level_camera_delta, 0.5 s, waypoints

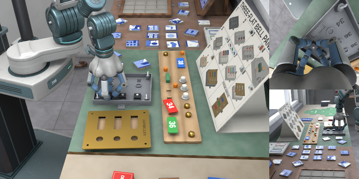R -113 702 936, 0 100 0, 100 0 -6, 27, tips 0 -24 156, 22 0 157, 0 22 156, -23 0 155. Base. Camera 725, -2 59 80, 100 3 0

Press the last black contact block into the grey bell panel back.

R500484500500499500504t500499501i504500501m500503501r498500502 B501500500
